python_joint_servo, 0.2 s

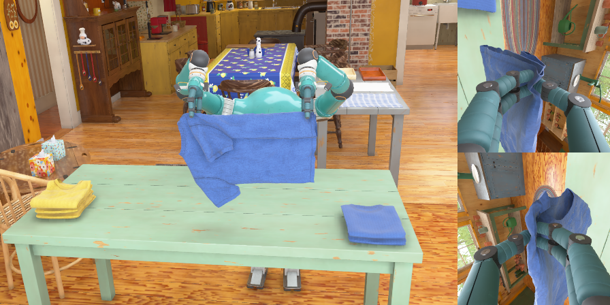R joints 146 57 -71 54 78 -85 -151, 739 -225 1192, 70 0 -72, -72 0 -70, 2, tips 0 -10 144, 12 9 145, -12 8 145. L joints 148 51 -72 53 -103 86 33, 737 175 1191, 69 1 -72, 72 0 69, 0, tips 0 6 143, 12 -7 144, -12 -7 144. Torso joints 325. Base. Camera 2314 183 1661, -92 -17 -35, -16 99 -4
right.servo_j([2.551, 0.993, -1.241, 0.943, 1.367, -1.483, -2.642])
right.gripper.move(0.002)
right.move_thumb(0.000, -0.010, 0.144)
right.move_index(0.012, 0.009, 0.145)
right.move_middle(-0.012, 0.008, 0.145)
left.servo_j([2.575, 0.892, -1.254, 0.920, -1.798, 1.506, 0.578])
left.gripper.move(0.000)
left.move_thumb(0.000, 0.006, 0.143)
left.move_index(0.012, -0.007, 0.144)
left.move_middle(-0.012, -0.007, 0.144)
torso.move(0.325)
base.move(0.000, 0.000, 0.000)

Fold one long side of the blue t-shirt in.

right.servo_j([2.552, 0.992, -1.240, 0.939, 1.364, -1.480, -2.641])
right.gripper.move(0.000)
right.move_thumb(0.000, 0.008, 0.134)
right.move_index(0.012, -0.006, 0.139)
right.move_middle(-0.012, -0.005, 0.139)
left.servo_j([2.572, 0.894, -1.253, 0.923, -1.801, 1.499, 0.580])
left.move_thumb(0.000, -0.009, 0.134)
left.move_index(0.012, 0.005, 0.139)
left.move_middle(-0.012, 0.005, 0.138)
